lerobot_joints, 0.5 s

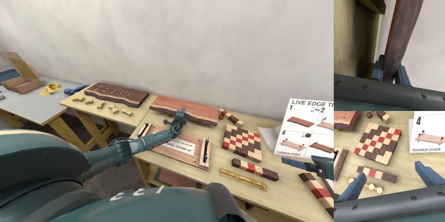R joints 5 37 16 115 -124 87 -17, 467 -354 172, 57 28 -77, 44 -90 -1, 110. L joints 36 13 -53 55 -70 -36 21, 693 147 62, 100 3 -6, 6 -2 100, 22. Torso joints 480. Base. Camera 109 32 575, 70 28 -66, 38 -93 0
{"right_j1.pos": 5.4, "right_j2.pos": 37.3, "right_j3.pos": 15.6, "right_j4.pos": 115.4, "right_j5.pos": -123.8, "right_j6.pos": 87.1, "right_j7.pos": -17.2, "right_grip.pos": 100, "left_j1.pos": 35.7, "left_j2.pos": 12.7, "left_j3.pos": -52.7, "left_j4.pos": 55.5, "left_j5.pos": -70.2, "left_j6.pos": -35.9, "left_j7.pos": 21.4, "left_grip.pos": 20, "t1.pos": 479.7, "forward.pos": 0.0, "left.pos": 0.0, "turn_left.pos": 0.0}

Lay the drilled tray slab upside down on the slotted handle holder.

{"right_j1.pos": 5.1, "right_j2.pos": 37.2, "right_j3.pos": 15.8, "right_j4.pos": 115.6, "right_j5.pos": -123.8, "right_j6.pos": 87.1, "right_j7.pos": -17.3, "right_grip.pos": 100, "left_j1.pos": 35.3, "left_j2.pos": 13.5, "left_j3.pos": -52.0, "left_j4.pos": 58.3, "left_j5.pos": -69.0, "left_j6.pos": -36.4, "left_j7.pos": 19.0, "left_grip.pos": 0, "t1.pos": 480.1, "forward.pos": 0.1, "left.pos": 0.2, "turn_left.pos": 0.0}
